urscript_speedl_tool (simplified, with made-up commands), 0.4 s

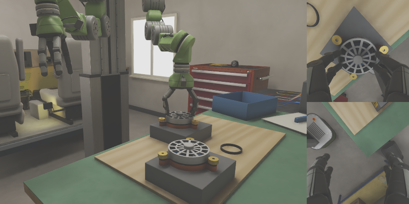R -273 67 658, 13 99 -9, 17 -11 -98, 126, tips 18 -74 147, 18 74 147, -18 74 147, -18 -74 147. L 104 237 844, 0 100 0, -100 0 4, 80, tips 18 48 147, 18 -48 147, -18 -48 147, -18 48 147. Base. Camera 351, 0 23 97, 100 -1 0

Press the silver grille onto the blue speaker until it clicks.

right: speedl(in_tool([0.000, -0.001, -0.001, 0.00, 0.00, 0.00]), a=5)
right: rq_move(0)
right: set_thumb([0.000, 0.000, 0.000])
right: set_index([0.000, 0.000, 0.000])
right: set_middle([0.000, 0.000, 0.000])
right: set_ring([0.000, 0.000, 0.000])
left: speedl(in_tool([0.000, 0.000, 0.028, 0.00, 0.00, 0.00]), a=5)
left: rq_move(92)
left: set_thumb([0.000, 0.000, 0.000])
left: set_index([0.000, 0.000, 0.000])
left: set_middle([0.000, 0.000, 0.000])
left: set_ring([0.000, 0.000, 0.000])
set_base([0.000, 0.000, 0.000])
